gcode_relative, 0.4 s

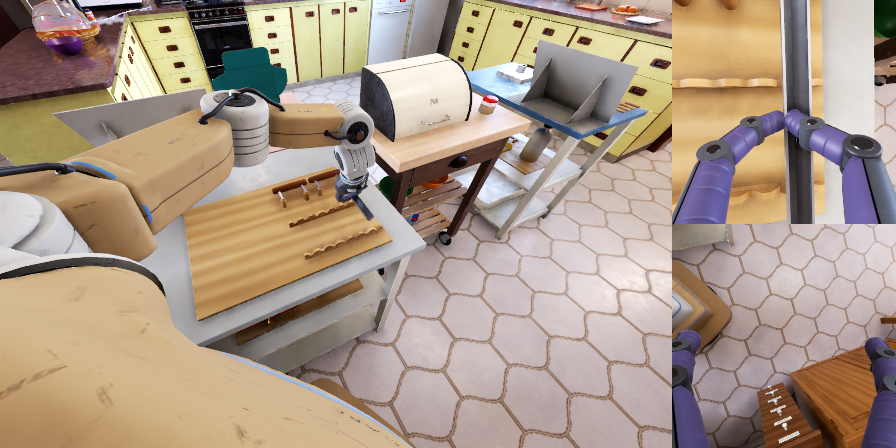R 246 -377 433, 42 11 -90, 64 -74 21, 126, tips 0 -74 146, 0 74 147. L 568 326 94, 37 24 -90, 85 -48 22, 0, tips 0 8 145, 0 -5 145. Base. Head 34 49. Camera 82 42 612, 54 37 -75, 56 -83 0

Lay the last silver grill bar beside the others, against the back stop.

T1 G91 G1 X-0.4 Y1.3 Z0.5
T2 G91 G1 X-28.0 Y85.7 Z24.5 A0.7 B-0.3 C0.7 S0.0
T2 M100 (thumb) 0.0 -3.1 -2.0
T2 M100 (index) 0.0 3.8 -3.8
